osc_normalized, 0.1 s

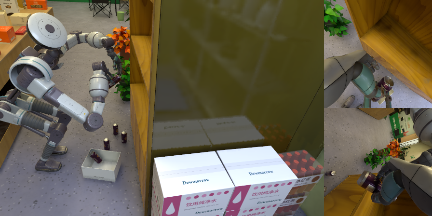R 585 209 738, 57 14 -81, -27 96 -2, 51, tips 22 22 153, 29 93 155, 6 93 154. L 621 283 805, 8 -79 -60, -38 -59 72, 70, tips 21 -13 153, 30 -103 155, 6 -104 154. Base. Camera 804 -1531 1657, 11 82 -56, 99 -8 7

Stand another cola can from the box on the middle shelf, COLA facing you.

[0.000, 0.000, 0.000, 0.000, 0.000, 0.000, 0.39, 0.000, 0.000, 0.000, 0.000, 0.000, 0.000, 0.000, 0.000, 0.000, 0.008, -0.073, -0.049, 0.000, 0.000, 0.000, -0.21, 0.000, 0.000, 0.000, 0.000, 0.000, 0.000, 0.000, 0.000, 0.000, 0.000, 0.000, 0.000]
